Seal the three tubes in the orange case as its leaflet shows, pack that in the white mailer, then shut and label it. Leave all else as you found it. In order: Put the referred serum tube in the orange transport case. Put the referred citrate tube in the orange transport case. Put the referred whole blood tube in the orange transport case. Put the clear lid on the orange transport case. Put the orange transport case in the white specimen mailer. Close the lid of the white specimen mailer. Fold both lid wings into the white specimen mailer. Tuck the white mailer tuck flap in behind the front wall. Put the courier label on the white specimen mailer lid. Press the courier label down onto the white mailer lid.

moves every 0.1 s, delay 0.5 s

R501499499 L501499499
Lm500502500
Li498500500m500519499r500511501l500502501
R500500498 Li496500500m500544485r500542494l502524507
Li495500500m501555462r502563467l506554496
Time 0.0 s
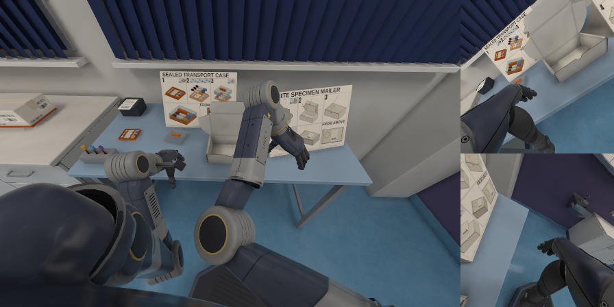C548 R546599336496600508596506473096t515488623i521606624m504606625r487607622l472604602e499578271 L451619335506600505496505400096t515512623i521394624m504394625r487393622l472396602e454634266 E520548

Lm502541456r503551448l507561468
Li498500500m502518469l505539455
Lm501504487l501511465
Lm501501494l500499484
Lm500500495r500500495l500499493
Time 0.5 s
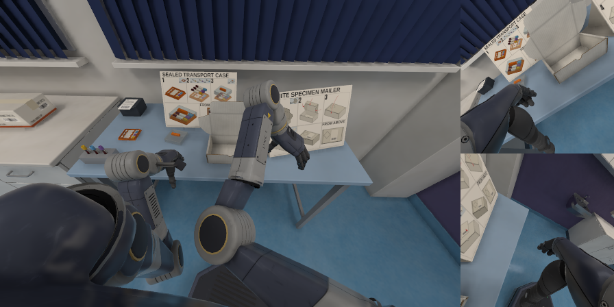C548 R546599336496600508596506473096t515488623i521606624m504606625r487607622l472604602e499578271 L451619335506600505496505400086t515512623i518395624m504427618r487422620l473411608e454634266 E520548

Rm500498500
Ri498500500m500481499r500489501l500498501
Ri496500500m500456485r500458494l502476507
Ri495500500m502445462r502437467l506446496
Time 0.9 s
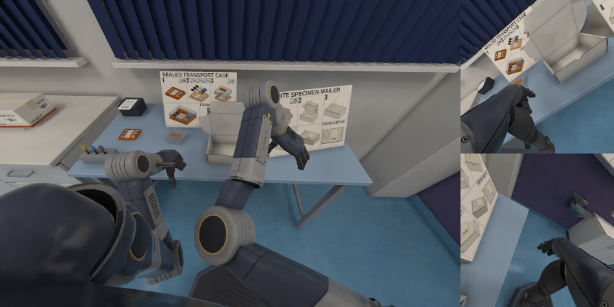C548 R546599336496600508596506473096t515488623i521606624m504606625r487607622l472604602e499578271 L451619335506600505496505400072t515512623i516395624m506456579r490460571l478461564e454634266 E520548

Rm502459456r503449447l507439468
Ri498500500m502482469r502476456l505461455
Rl501489465
Rm500499493r500500496l500501483
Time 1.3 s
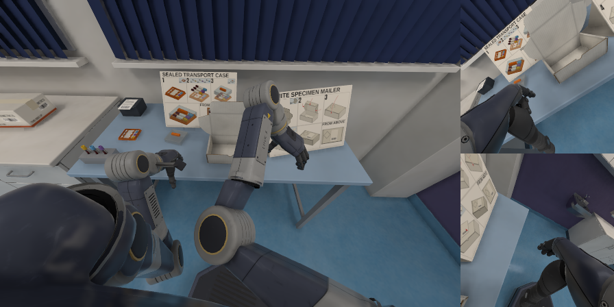C548 R546599336496600508596506473096t515488623i520606624m504594625r487600622l472602603e499578271 L451619335506600505496505400072t515512623i516395624m506456574r490460566l478461559e454634266 E520548

Rr500500498 Lt500499500i500501500
Rr500501496l501500497 L495499502501502500500t500491501i500509501
L486498507502506499500t500488501i500512501
Rr500500498 L475496514504511497500t500485501i500516501
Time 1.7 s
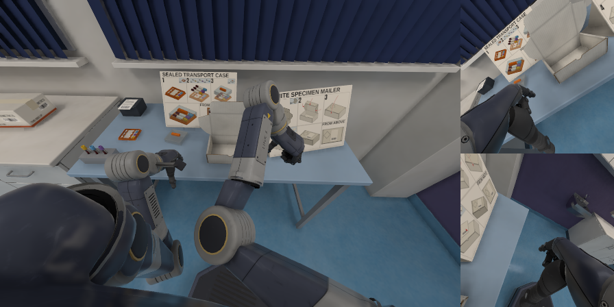C548 R546599336496600508596506473071t515488623i516604624m506544580r490539572l479538570e499578271 L451619335506600505496505400072t515512623i516395624m506456574r490460566l478461559e454634266 E520548

Rr500500499 L466495520506515496500t500487500i500514500
L462494522507516496500t500487500i500513500
L462493522506516496500t500486500i500513500
L464492519506516496500t500492500i500503500
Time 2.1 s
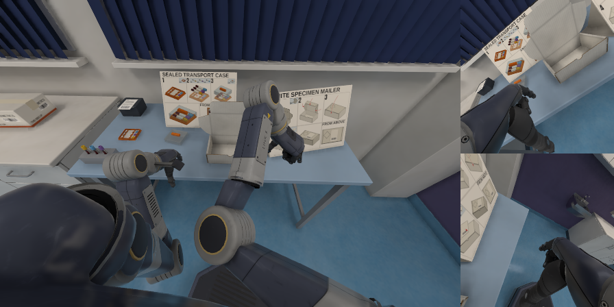C548 R546599336496600508596506473072t515488623i516605624m506544575r490540568l479539560e499578271 L450619336507600506494506400064t515507624i516401625m506456574r490460566l478461559e454634267 E520548

L467490515507517496500t500492500i500508500m500500499r500499499
L471487507508516496500t500499500i500503500m500501500e468486515
L476483499508516495500t500498500i500504500e465486505
R501499498 L480480491507516495500t500498500i500503500m500500501e464487498
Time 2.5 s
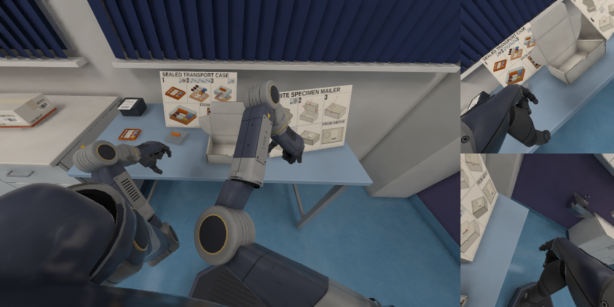C548 R546599336496600508596506473072t515488623i516605624m506543575r490540566l479539560e499578271 L435617345515598511473515405038t515490624i516418625m506456574r490460566l478461559e448631277 E520548

L485477485507515495500t501486498i501513498m500500498r500500499l501500499e462487489
L489475479508515494500t500498500i499500500m500499500r500500501l501500500e461487480
L490473476508515494500e462485475
L492475480508515494500i499493501m500500501l500500501e467484479
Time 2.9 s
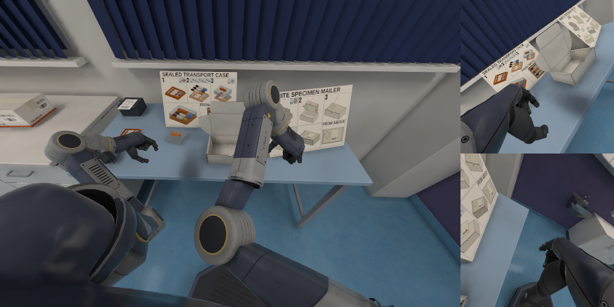C548 R546599336496600508596506473072t515488623i516605624m506543575r490540566l479539560e499578270 L422612351525595517451527417026t515482624i516426625m506457574r490459566l478461559e435625288 E520548

L494479487508515493500e475484486
L498488502510514493500e484487497
L502498520511513493500e490489506
L505504527510511493500e493491510
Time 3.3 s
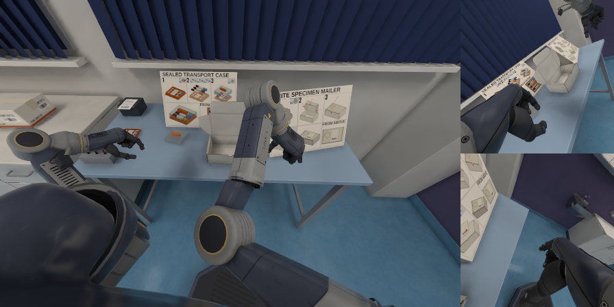C548 R546599336496600508596506473072t515488623i516605624m506543575r490540566l479539560e499578271 L415602345537591520436541434017t516476624i516431625m506456573r490460566l479461559e419620284 E520548

L504504523508507495500e495492509
L503502513505504498500e497495505
L502500504
hold
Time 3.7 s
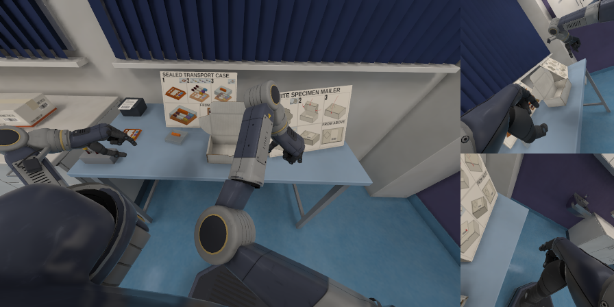C548 R546599336496600508596506473072t515488623i516605624m506543575r490540566l479539560e499578271 L414595343550583523429555456023t515480624i515427625m506457574r490459566l479461560e408613278 E520548

hold
hold
hold
hold
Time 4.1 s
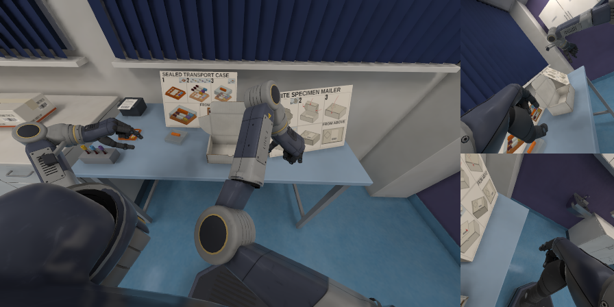C548 R546599336496600508596506473072t515488623i516605624m506543575r490540566l479539560e499578271 L415596352558578525429563469023t515480624i515427625m506457574r490459566l479461560e405610281 E520548

L501498497
hold
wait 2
R497496501t500505501i500496501
R494492503t500512501i500489501e497488501
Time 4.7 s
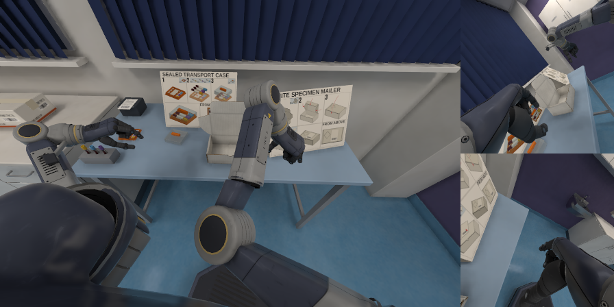C548 R546599336496600508596506473072t515488623i516605624m506543575r490540566l479539560e499578271 L415596352557578525429563469023t515480624i515427625m506457574r490459566l479461560e405610281 E520548

R495494502t500512501i500489501
R498498499t500513500i500487500
Rt500512500i500487500
Rt500513500i500487500
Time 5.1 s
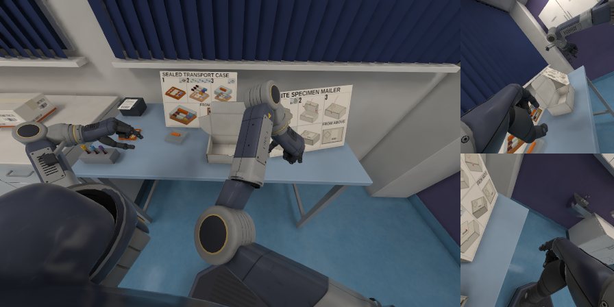C548 R546599336496600508596506473072t515488623i516605624m506543575r490540566l479539560e499578271 L415596352557578525429563469023t515480624i515427625m506457574r490459566l479461560e405610281 E520548

Rt500513500i500487500
Rt500512500i500488500
Rt500510500i500488500
R501499498t500508500i500496500
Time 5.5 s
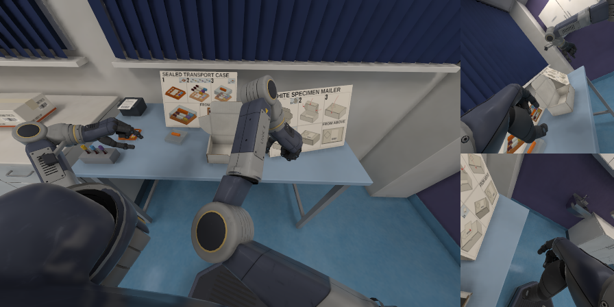C548 R544597337496600508596506473052t515501624i516592625m506543575r490540566l479539560e499575271 L415596352557578525429563469023t515480624i515427625m506457574r490459566l479461560e405610281 E520548

Rt500503500i499496500
Rt500503500i499497500
Ri500498500
Rt501511497i502489497m500500498r500501498l500500498
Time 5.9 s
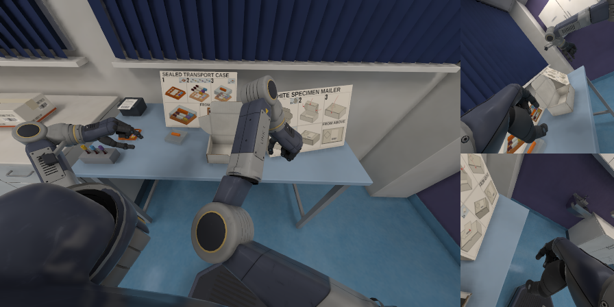C548 R544597337496600508596506473028t515517624i516576625m506543575r490540566l479539560e498575271 L415596352557578525429563469023t515480624i515427625m506457574r490459566l479461560e405610281 E520548

Rt500504499i500495499m500500499r500500499l500500499
R499498501501498500500t501510498i501490498m500500498r500500498l500500498
R497495506502495500500t499499501i499502501m500500501r500500501l500500501e502501502
R494491511502491499500t499495501i499506501e504504503
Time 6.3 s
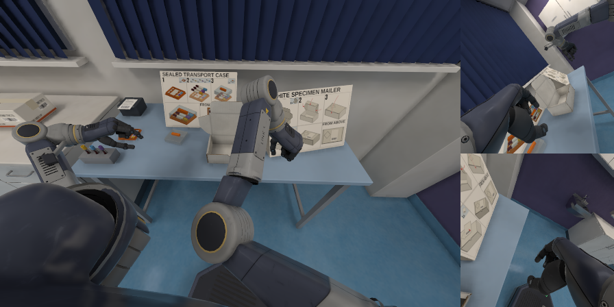C548 R544596337496600508596506473018t515524624i515569625m506543574r490540566l479539560e498575271 L415596352557578525429563469023t515480624i515427625m506457574r490459566l479461560e405610281 E520548

R491489515503487498500e505505504
R488486518503483498500i499504501e506505505
R484484521503480497500e508507506
R480483523503477495500e510509507
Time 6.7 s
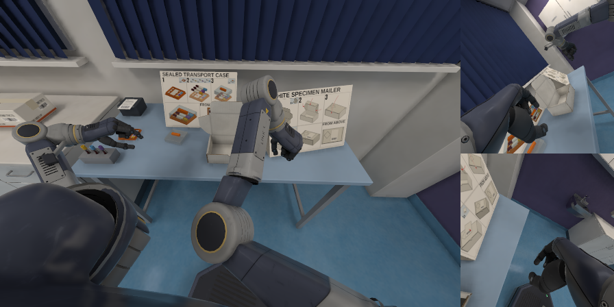C548 R544596337496600508597506475007t516531623i516562624m506543573r490540565l479539558e498575271 L415596352557578525429563469023t515480624i515427625m506457574r490459566l479461560e405610281 E520548

R476483523502474493500e511510507
R471485522501471491500e511510507
R468488520499470489500e512510507
R465493518497469486500e513510507
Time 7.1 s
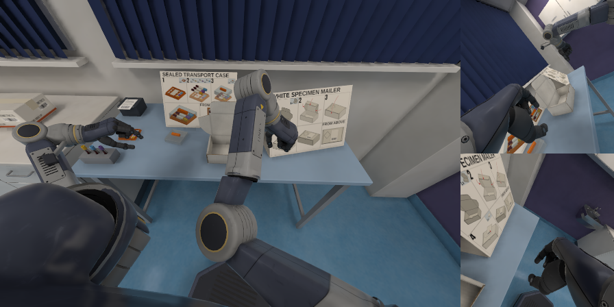C548 R540592344496599511600504493014t515526624i515567625m506543574r490540566l478539559e500577272 L415596352557578525429563469023t515480624i515427625m506457574r490459566l479461560e405610281 E520548

R464499515496468485500e514511507
R464505512494469484500e514510507
R466511509492470483500e514509507
R469517505490471482500e515509507
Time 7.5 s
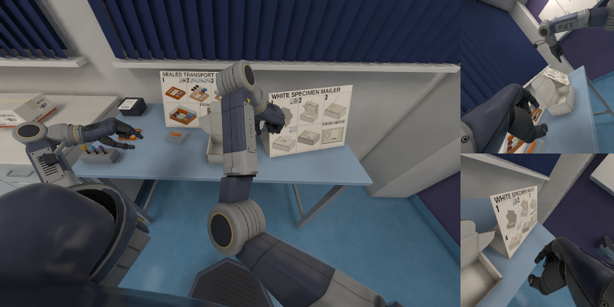C548 R530585355503599513595494532014t515526624i515567626m506543574r490540566l478539559e505581276 L415596352557578525429563469023t515480624i515427625m506457574r490459566l479461560e405610281 E520548

R473523503489473481500e515509506
R478527501489476482500e514508505
R482528499489478484500e512507504
R487528498489481485500e511506503
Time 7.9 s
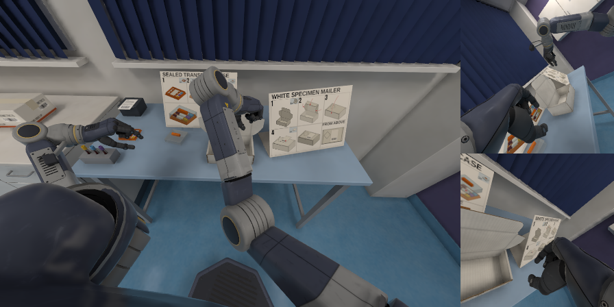C548 R515584362520597510566479572014t515526624i515567626m506543574r490540566l478539559e511586279 L415596352557578525429563469023t515480624i515427625m506457574r490459566l479461560e405610281 E520548

R491527497490484486500e510504504
R495525496491487488500e509504503
R497521497492489491500e507502503
R499515497494492493500e505501502
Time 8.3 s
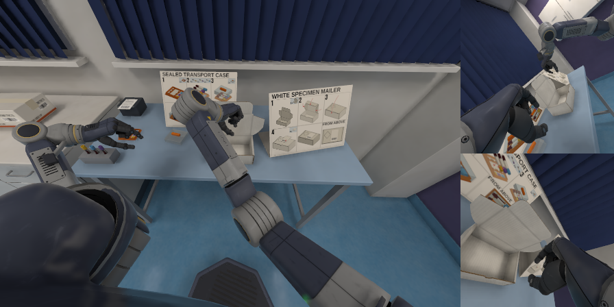C548 R503593364544589507526480594014t515526624i515567626m506543574r490540566l478539559e517589281 L415596352557578525429563469023t515480624i515427625m506457574r490459566l479461560e405610281 E520548

R500510497496495495500e503500501
R500505498
hold
R501499498500500500500
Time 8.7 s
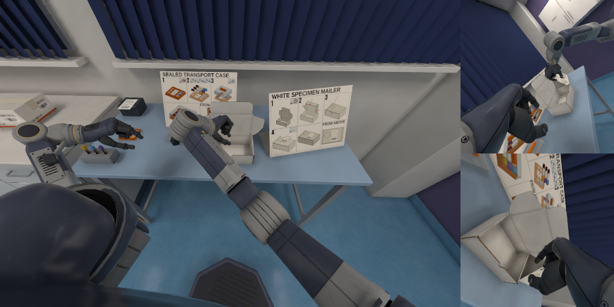C548 R499605364561579507498493600014t515526624i515567626m506543574r490540566l478539560e522592283 L415596352557578525429563469023t515480624i515427625m506457574r490459566l479461560e405610281 E520548

hold
hold
hold
hold
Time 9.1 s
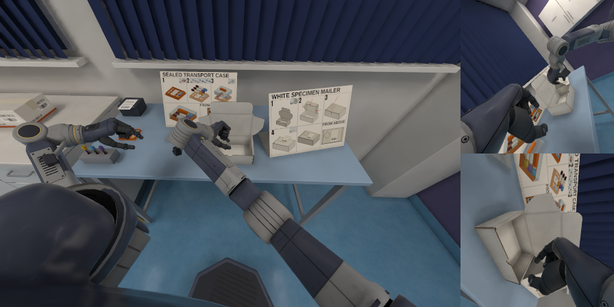C548 R499611363567574507490500599014t515526624i515567626m506543574r490540566l478539559e524593283 L415596352557578525429563469023t515480624i515427625m506457574r490459566l479461560e405610281 E520548

hold
R500498498
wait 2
R501499499
hold
B501503502
B502509508
B504517515
B506524521
B508532526
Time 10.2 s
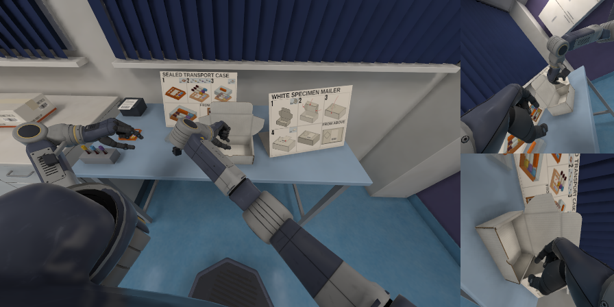C548 R499610363567574507490500599014t515526624i515567626m506543574r490540566l478539559e523593283 L415596352557578525429563469023t515480624i515427625m506457574r490459566l479461560e405610281 E520548

B510538532
B511543537
B511548541
B511552544
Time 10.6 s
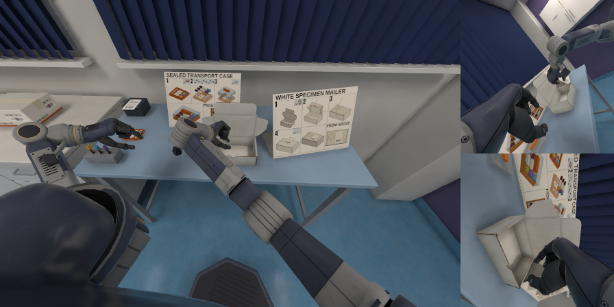C548 R498610364567574507490500599014t515526624i515567626m506543574r490540566l478539560e522593284 L415596352557578526428562469023t515480624i515427625m506457574r490459566l479461560e404610282 E520548

B512555547
B513557549
B513558549
B513557548
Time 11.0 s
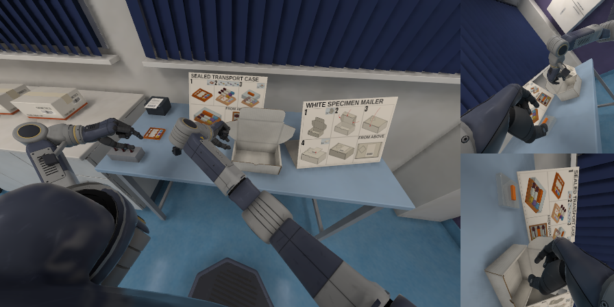C548 R498610363567574507489500599014t515526624i515567626m506543574r490540566l478539559e523592283 L415596352557578525429563469023t515480624i515427625m506457574r490459566l479461560e405610281 E520548

B513556547
B512554546
B511550543
B511546540
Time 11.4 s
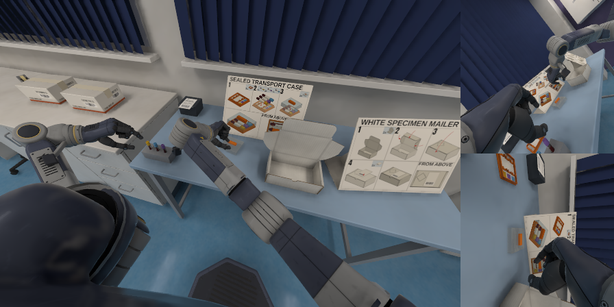C548 R498610363567574507490500599014t515526624i515567626m506543574r490540566l478539559e523593283 L415596352557578525429563469023t515480624i515427625m506457574r490459566l479461560e405610281 E520548

B510541535
B509535530
B507528524
B505521518
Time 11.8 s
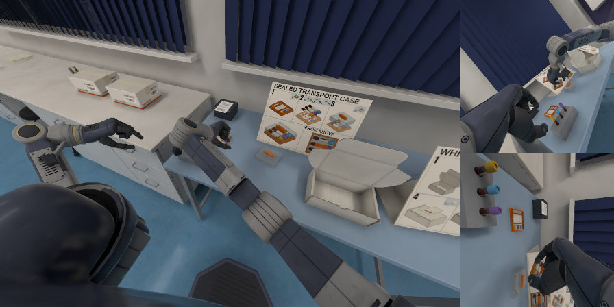C548 R499610363567574507490500599014t515526624i515567626m506543574r490540566l478539560e523593283 L415596351557578525429563469023t515480624i515427625m506457574r490459566l479461560e405610280 E520548

B503514512
hold
hold
hold
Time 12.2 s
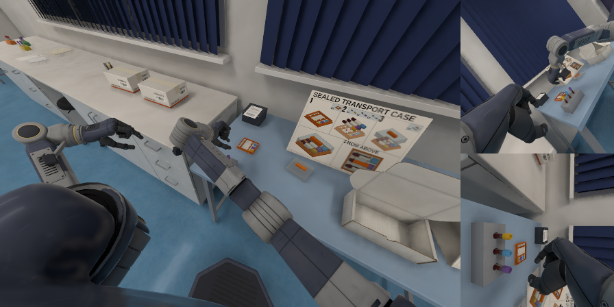C548 R499610363567574507490500599014t515526624i515567626m506543574r490540566l478539559e524593282 L416596351557578525429563469023t515480624i515427625m506457574r490459566l479461560e406610280 E520548

hold
hold
hold
hold
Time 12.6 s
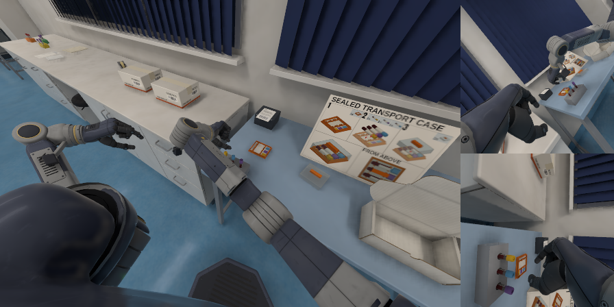C548 R499610363567574507490500599014t515526624i515567626m506543574r490540566l478539560e525593283 L416596351558578525429563469023t515480624i515427625m506457574r490459566l479461560e406610280 E520548

hold
hold
hold
R493515501
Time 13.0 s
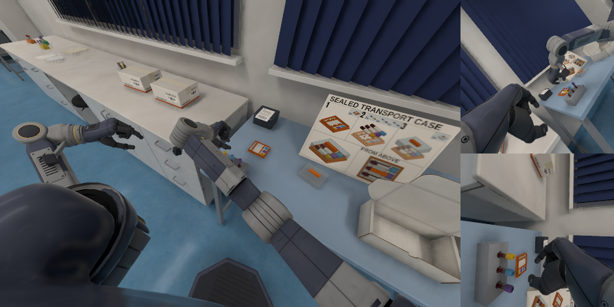C548 R499610363567574507490500599014t515526624i515567626m506543574r490540566l478539559e523593283 L415596352557578525429563469023t515480624i515427625m506457574r490459566l479461560e405610281 E520548

R487529504500499500500
R491521502
R498506500
hold
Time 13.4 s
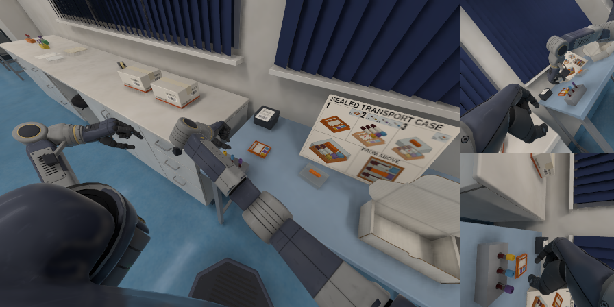C548 R499610363567574507490500599014t515526624i515567626m506543574r490540566l478539559e523593283 L415596352557578525429563469023t515480624i515427625m506457574r490459566l479461560e405610281 E520548

R502499498
hold
hold
R500507499
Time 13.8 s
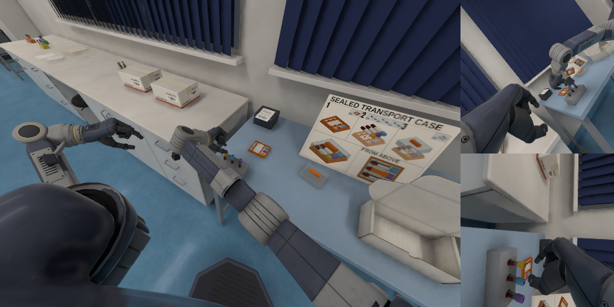C548 R495618365567574507489501599014t515526624i515567626m506543574r490540566l478539560e521592282 L415596352557578525429563469023t515480624i515427625m506457574r490459566l479461560e405610281 E520548

R500516499500500501500
R500521498
R501522498
R501519499
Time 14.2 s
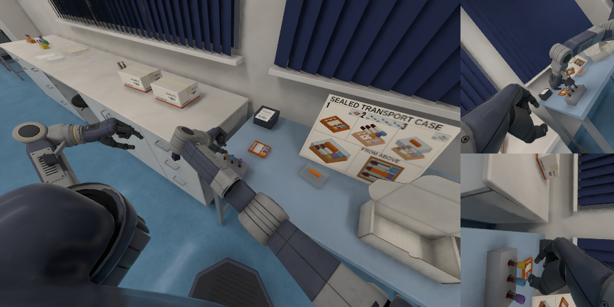C548 R495618365567574507489500599014t515526624i515567626m506543574r490540566l478539560e521592282 L415596352557578525429563469023t515480624i515427625m506457574r490459566l479461560e405610281 E520548

R501513499
R500506498
hold
hold
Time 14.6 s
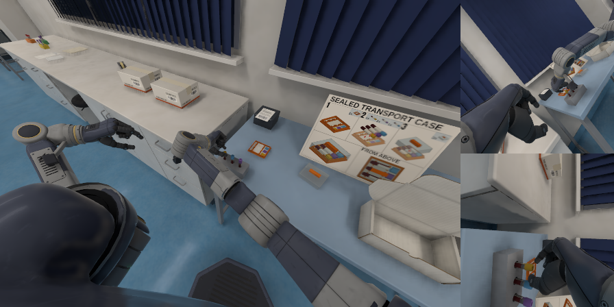C548 R495624365566575507489500599014t515526624i515567626m506543574r490540566l478539560e521594281 L415596352557578525429563469023t515480624i515427625m506457574r490459566l479461560e405610281 E520548

hold
Rt500504501i500495500
hold
Rt500505500i500494500
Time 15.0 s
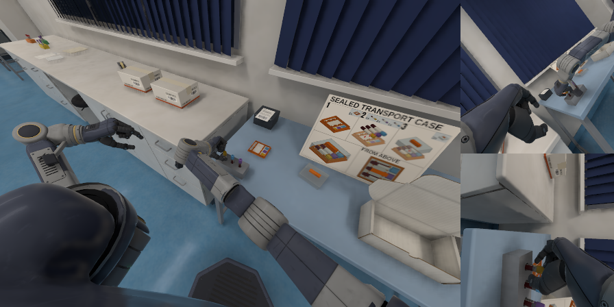C548 R495631365566575507489500599014t515526624i515567626m506543574r490540566l478539560e521595280 L415596352557578525429563469023t515480624i515427625m506457574r490459566l479461560e405610281 E520548

Rt500506500i500494500
Rt500506500i500494500
Ri501494500
Rt500503500
R501500499t501506498i501494498
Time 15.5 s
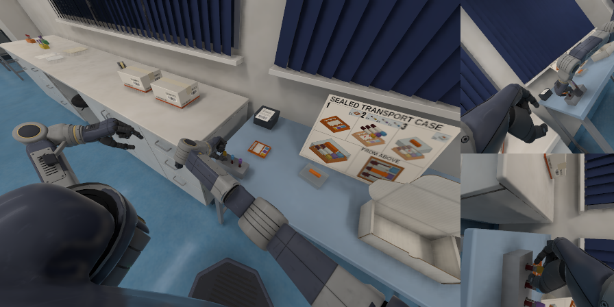C548 R495631365566575507489500599010t515528625i515564626m506543574r490540566l478539560e521595280 L415596352557578525429563469023t515480624i515427625m506457574r490459566l479461560e405610281 E520548

Rt502512496i502489496m500500497r500500497l501500498
Rt502516494i502486494
R501495498m500500497r500500497l501501497
R501487498t502516495i503485495m500500497r500500497l501500497
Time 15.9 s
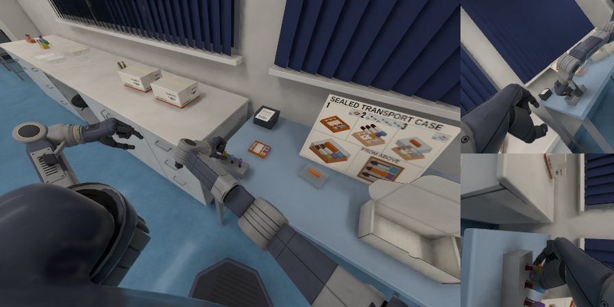C548 R495631365566575507489500599002t515534625i516558626m506543574r490540566l478539560e521595280 L415596352557578525429563469023t515480624i515427625m506457574r490459566l479461560e405610281 E520548

R501478498t502515495m500500497l501500498
R501470499m500500497r500500497l500500498
R505466500501502502500i501484494m500500497r500500497l500500498
R511467502502504507500
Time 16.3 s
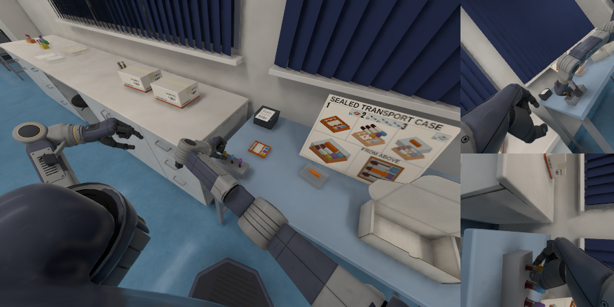C548 R495631365566575507489500599000t515535624i516557626m506543572r490540564l479539558e521595280 L415596352557578525429563469023t515480624i515427625m506457574r490459566l479461560e405610281 E520548

R517474504502506512500t503515495m500500497r500501497l500501498
R521484506502507514500
R522491507503508515500i503485494m500500497l500501498
R522494506503508515500
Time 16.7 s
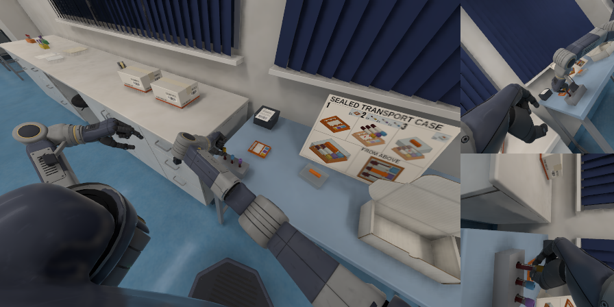C548 R495623365566575507489500599000t515535624i518557626m506544568r490540561l479539555e521593281 L415596352557578525429563469023t515480624i515427625m506457574r490459566l479461560e405610281 E520548

R522494506503508516500m500501498r500501499l500501499
R523496507503508516500
R524498507503508515500
R525499507503508515500t504515495r499501499
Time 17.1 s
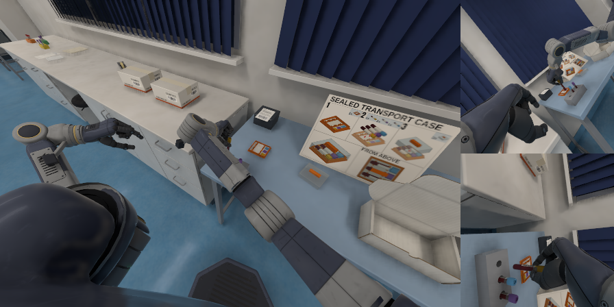C548 R501612367554584505497496600000t514535624i516556626m506544565r490541558l479540553e526593284 L415596352557578525429563469023t515480624i515427625m506457574r490459566l479461560e405610281 E520548

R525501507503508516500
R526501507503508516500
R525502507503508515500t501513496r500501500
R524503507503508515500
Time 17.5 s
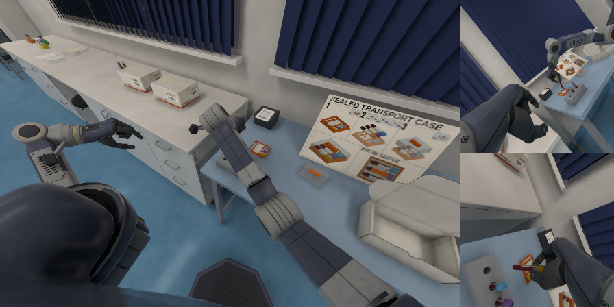C548 R509610370533594504511492599000t514535624i517556626m506545563r490542557l478541551e532597285 L415596352557578525429563469023t515480624i515427625m506457574r490459566l479461560e405610281 E520548

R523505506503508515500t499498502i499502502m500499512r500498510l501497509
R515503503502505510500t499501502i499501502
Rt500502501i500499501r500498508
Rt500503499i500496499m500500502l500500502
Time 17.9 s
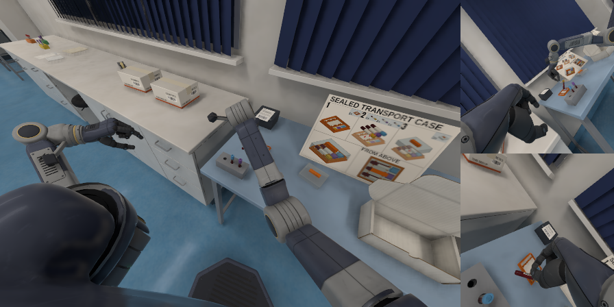C548 R519611374510599505525492597000t516540623i518551624m506545563r490542556l478542551e538600284 L415596352557578525429563469023t515480624i515427625m506457574r490459566l479461560e405610281 E520548

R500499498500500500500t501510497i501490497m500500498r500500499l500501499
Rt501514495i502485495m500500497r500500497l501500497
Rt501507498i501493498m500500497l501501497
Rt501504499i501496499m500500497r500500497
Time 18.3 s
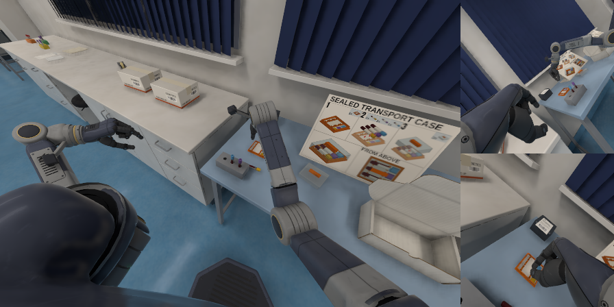C548 R527613377491599509536495593000t515539625i517553626m506543572r490540564l479539558e542604283 L415596352557578525429563469023t515480624i515427625m506457574r490459566l479461560e405610281 E520548

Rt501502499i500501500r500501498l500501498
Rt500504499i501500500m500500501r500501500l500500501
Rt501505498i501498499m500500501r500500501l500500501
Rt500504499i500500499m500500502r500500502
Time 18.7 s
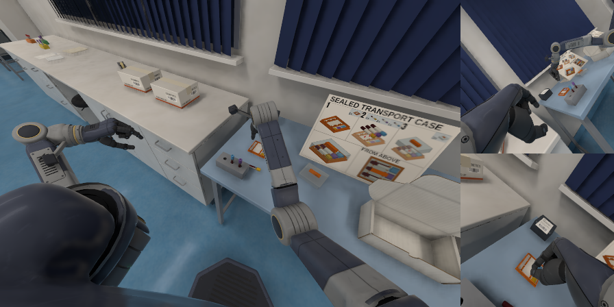C548 R527613377490599509536495593000t514541625i517551625m506544572r490540564l479539559e542604283 L415596352557578525429563469023t515480624i515427625m506457574r490459566l479461560e405610281 E520548

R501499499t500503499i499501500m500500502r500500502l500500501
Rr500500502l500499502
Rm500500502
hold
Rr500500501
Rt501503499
